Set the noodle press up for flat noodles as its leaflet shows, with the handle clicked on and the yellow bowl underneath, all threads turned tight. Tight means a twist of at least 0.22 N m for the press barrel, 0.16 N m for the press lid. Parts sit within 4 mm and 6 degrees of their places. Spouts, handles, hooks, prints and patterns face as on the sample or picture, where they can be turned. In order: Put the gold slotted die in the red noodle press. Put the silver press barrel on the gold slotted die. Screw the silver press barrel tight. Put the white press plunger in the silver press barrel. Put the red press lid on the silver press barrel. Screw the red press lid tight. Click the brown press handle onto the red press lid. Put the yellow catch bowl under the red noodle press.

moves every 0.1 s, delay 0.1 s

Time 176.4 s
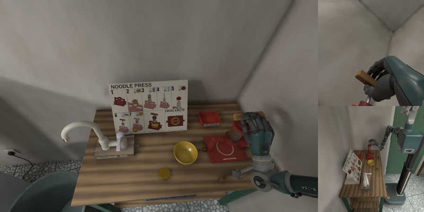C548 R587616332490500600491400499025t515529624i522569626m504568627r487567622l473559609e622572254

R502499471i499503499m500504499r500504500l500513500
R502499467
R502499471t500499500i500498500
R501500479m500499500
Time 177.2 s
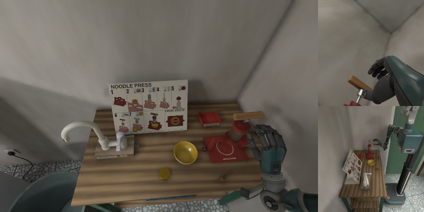C548 R589616317490500600491400499039t515520624i521574625m504574625r487575622l473576609e624569249

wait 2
Rt500496501i500505502m500502501r501499499
Rt500487501i501514502m500510501r501487494l501495499
Rt500477500i502524500m501521501r502470476l503477491
Rt500474498i502524498m502527500r502469457l506463470
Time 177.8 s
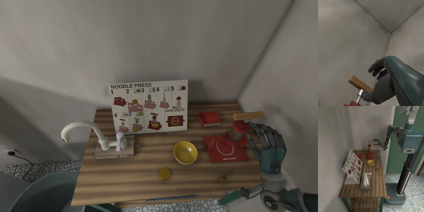C548 R589616318490500600491400499056t515511626i522585627m504581626r487565617l474572609e624569249

Rt500481498i501515498m502521499r503483455l505472457
Ri501507498r501497474l503490465
Rr500499492l500500482
Rr500500498
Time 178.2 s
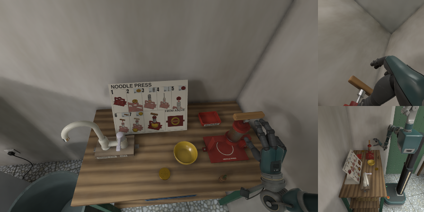C548 R589616318490500600491400499096t515489623i524605625m506606626r490541570l479539564e624569249

Rr500500496l500500497
hold
Rr500500498
hold
hold
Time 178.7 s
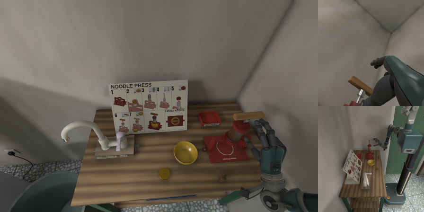C548 R589616318490500600491400499096t515488623i524606624m506606626r490540566l478539560e624569249

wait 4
R493498489496500500500t500509502i500493501m500498500
R487498479491500500500t500514502i500488501m500492500
R476507472486500500500t500516501i500486501m500489500
R466519471483499499500t500512500i500488500m500489500
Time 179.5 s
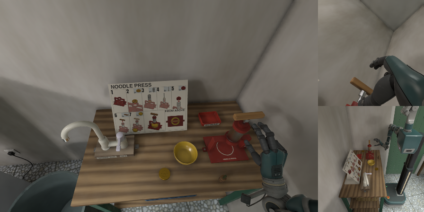C548 R586616313490508599492401507084t515499625i524596625m506600625r490540566l478539560e625567246

R460529476482499499500t500510500i500488500m500488500
R458533482482499499500t500512500i500489500m500488500
R458537489481499499500t500514500i500488500m500488500
R458539495480498499500t500511500i500488500m500488500
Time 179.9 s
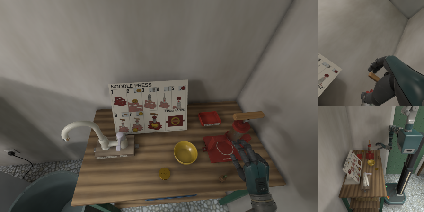C548 R570629304490532594490406531054t515514625i524580625m506585626r490540566l478539560e625570247

R459539500479498499500t500509500i500488500m500488500
R460540503479499499500t500504500i500495500m500488500
R461541506480499498500t500503500i500496500m500494500
R462542507480498498500t500500499i500499500m500499500e485525523
